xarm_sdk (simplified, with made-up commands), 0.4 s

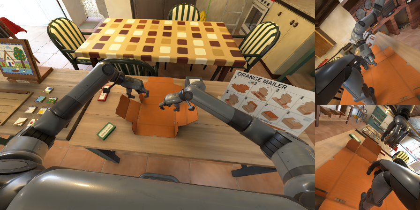R 522 -21 75, 0 5 -100, 15 99 5, 34, tips 17 12 113, 27 82 113, 6 44 75, -13 40 66. L 525 150 168, 3 -18 -98, -15 97 -18, 34, tips 17 -12 112, 27 -81 113, 6 -44 75, -13 -40 67. Base. Head 6 54. Camera 121 8 668, 58 6 -81, 11 -99 0
right.set_servo_cartesian([521.6, -20.9, 75.5, 177.4, -0.3, 171.5])
right.set_gripper_position(304)
right.move_thumb(16.5, 11.8, 112.6)
right.move_index(27.0, 81.5, 113.4)
right.move_middle(5.6, 43.7, 75.3)
right.move_ring(-13.1, 40.1, 66.5)
left.set_servo_cartesian([525.3, 150.4, 168.2, -169.6, 0.0, -171.2])
left.set_gripper_position(303)
left.move_thumb(17.3, -11.7, 112.0)
left.move_index(27.0, -81.2, 113.3)
left.move_middle(5.6, -43.6, 75.3)
left.move_ring(-13.1, -40.0, 67.1)
base.move(0.0, 0.0, 0.0)
head.move(6.1, 54.3)

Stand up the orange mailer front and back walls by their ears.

right.set_servo_cartesian([522.7, -46.2, 112.8, 176.5, -0.7, 177.0])
right.set_gripper_position(305)
right.move_thumb(16.9, 11.4, 112.6)
right.move_index(26.9, 81.4, 113.1)
right.move_middle(5.6, 44.4, 74.9)
right.move_ring(-13.0, 39.9, 66.3)
left.set_servo_cartesian([525.9, 150.3, 167.1, -169.7, -0.1, -171.2])
left.set_gripper_position(301)
left.move_thumb(17.2, -11.9, 112.0)
left.move_index(26.9, -81.5, 113.0)
left.move_middle(5.6, -44.4, 74.8)
left.move_ring(-13.1, -40.0, 67.2)
base.move(-0.1, 0.0, 0.0)
